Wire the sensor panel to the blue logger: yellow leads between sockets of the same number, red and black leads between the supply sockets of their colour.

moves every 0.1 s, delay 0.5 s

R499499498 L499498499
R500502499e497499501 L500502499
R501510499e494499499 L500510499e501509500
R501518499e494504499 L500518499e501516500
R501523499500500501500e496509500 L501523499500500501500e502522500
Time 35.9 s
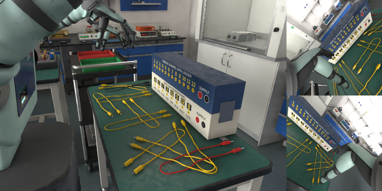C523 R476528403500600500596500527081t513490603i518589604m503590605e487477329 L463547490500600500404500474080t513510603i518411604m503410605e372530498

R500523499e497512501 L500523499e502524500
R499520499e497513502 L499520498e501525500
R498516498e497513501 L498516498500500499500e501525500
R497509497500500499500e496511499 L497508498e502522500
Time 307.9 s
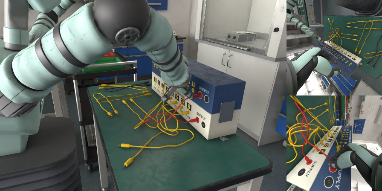C523 R539577423563575519477495597000t512532605i513546606m505537559e488505338 L462516523551571549468463587008t512475604i513446605m506463563e375514532

R501498500499501502500
R502497501498502504500
R504497501499501503500i501492497
R506498502t500509497i501491497
R507499502500501500500t500511497i501490497m500501499
R509499501500501500500t500512496i501490496m500501498
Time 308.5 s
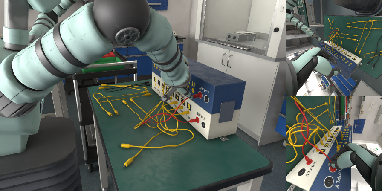C523 R539577423563575519477495597000t512532605i514547606m505537556e488505338 L462516523551571549468463587008t512475604i513446605m506463563e375514532

R510500501t499514496i501489496
R511500501t499516495i501488495
Rm500500499
R508502501
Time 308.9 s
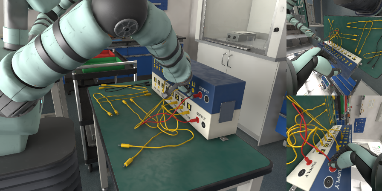C523 R539577423560578518478495597000t514531605i514546606m505537556e487503341 L462516523551571549468463587008t512475604i513446605m506463563e375514532

hold
hold
hold
R505501499
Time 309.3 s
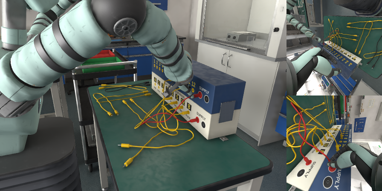C523 R541576424560578517479495598000t514530606i514544606m505538554e488503343 L461516523551571549468463587008t512475604i513446605m506463563e375513532

R502502498
R500502497
R498501497
R498500497
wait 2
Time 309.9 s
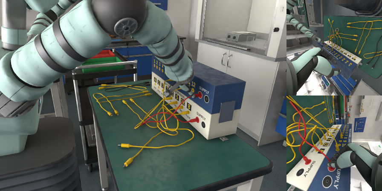C523 R541576424560578517479495598000t514530606i514544605m505538553e488503343 L462516523551571549468463587008t512475604i513446605m506463563e375513532

hold
Rt501509496i501492497m500500502
Rt501500498i500501499m500497504
Rt501493499i499508499m500499508
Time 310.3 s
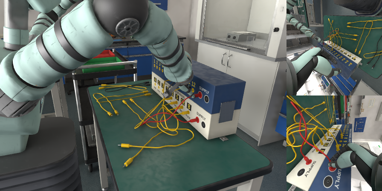C523 R540577424560578517479495598000t512532605i514545606m505538553e487503342 L462516524551571549468463587008t512475604i513446605m506463563e375513532

Rt501493499i499508499
Rt500493500i499508500
Rt500497500i500503500m500500502
Rm500500501
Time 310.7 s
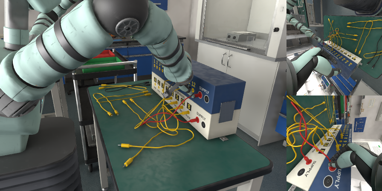C523 R540577423560578517479495598000t512532605i514546606m505538553e487503342 L462516523551571549468463587008t512475604i513446605m506463563e375514532

Rm500500501
hold
hold
hold
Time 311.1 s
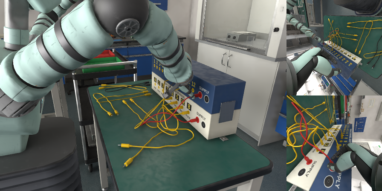C523 R540577423560578517479495598007t513525604i513553605m505536561e487503341 L462516523551571549468463587008t512475604i513446605m506463563e375514532

hold
R497495498
R495491498
R492485497500499500500
R490480496500497500500
R489479495499493500500
R488480494499489501500
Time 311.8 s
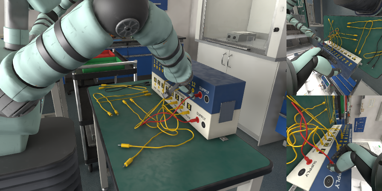C523 R540577423560578517479495598009t513524604i513554605m505536562e487503341 L462516523551571549468463587008t512475604i513446605m506463563e375514532

R487484493499486501500
R487488492499483501500
R485492490499482502500e502509485
R483496490499482502500e504513483
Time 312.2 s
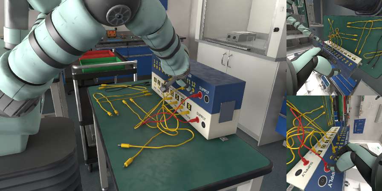C523 R536570422560578519475495597009t513524604i513554605m505536562e484498340 L462516523551571549468463587008t512475604i513446605m506463563e375514532

R482498490499482501500e506515484
R481498490499482501500e506516485
R481498489499482501500e505515488
R481499489499482501500e504511493
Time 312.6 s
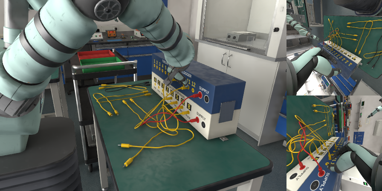C523 R530564420553579531454496589009t513524604i513554605m505536562e480496336 L462516523551571549468463587008t512475604i513446605m506463563e375514532

R482499490498482501500e503506497
R481499491498481501500
R481498491499482501500
R481499490498482501500
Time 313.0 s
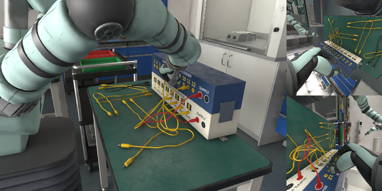C523 R522564416541581542432497573009t513524604i513554605m505536562e482502328 L462516523551571549468463587008t512475604i513446605m506463563e375513532

R481499490498482500500
R481499491498482500500
R481499491498482500500
R482499491499482500500
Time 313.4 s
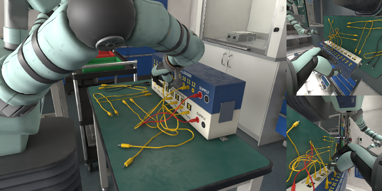C523 R514564413528582550414498551009t513524604i513554605m505536562e482505325 L462516523551571549468463587008t512475604i513446605m506463563e375513532

R483501492499482500500
R484503493498482500500
R486506494498482500500e506499514
R488509494498481500500e507500516
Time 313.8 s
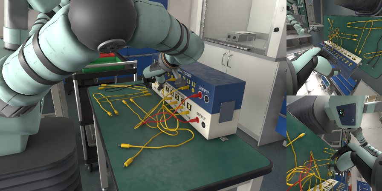C523 R505564409513584553403499526009t513524604i513554605m505536562e483506324 L462516523551571549468463587008t512475604i513446605m506463563e375513532

R490513495498482500500e508502517
R491515496498482499500
R493517496499482499500
R494518497499482499500
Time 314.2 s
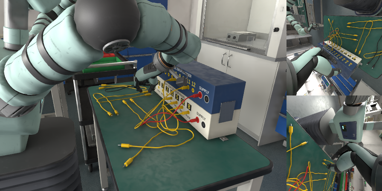C523 R497565406498585553400499498009t513524604i513554605m505536562e484506326 L462516523551571549468463587008t512475604i513446605m506463563e375513532

R494518497499482499500
R493518497499482499500
R493519497499482498500
R494519497499482498500
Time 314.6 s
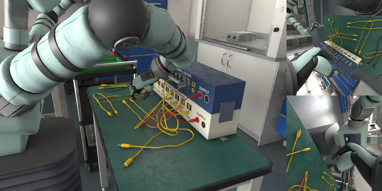C523 R493572404484586548404499470009t513524604i513554605m505536562e487506333 L462516523551571549468463587008t512475604i513446605m506463563e375513532

R494518497499482498500
R493518497499483498500e504504522
R493519497499483498500
R493518497500482498500
